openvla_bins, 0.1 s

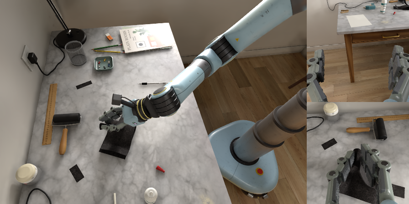R -160 72 622, -84 32 43, -8 -87 48, 13. L 669 446 442, -99 10 13, -1 -82 58, 104. Camera 735, 4 -54 -84

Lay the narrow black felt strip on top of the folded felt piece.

127 143 132 132 122 119 31 128 128 128 128 128 128 255
